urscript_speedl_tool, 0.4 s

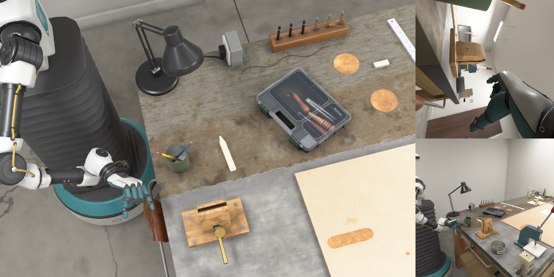R -326 1520 551, 24 34 -91, 84 -54 2, 72, tips 15 -13 123, 15 106 124, 7 43 74, -10 40 66, -21 39 59. Camera 2506, -6 88 47, 100 7 0

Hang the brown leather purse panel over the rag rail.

halt
